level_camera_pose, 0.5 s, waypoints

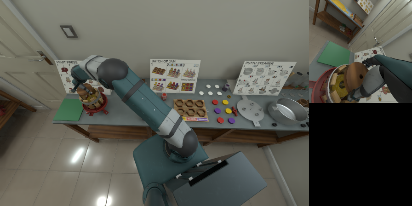R -487 637 504, 4 100 4, -86 2 51, 96, tips 13 2 126, 22 117 119, 3 111 126. Base. Head -25 58. Camera 891, 0 85 53, 100 0 0
R378659376504600504414502551096t500500500i500500500m500500500 B500500500 E500500

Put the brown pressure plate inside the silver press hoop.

R379665376504600504414502551083t500509500m500491501
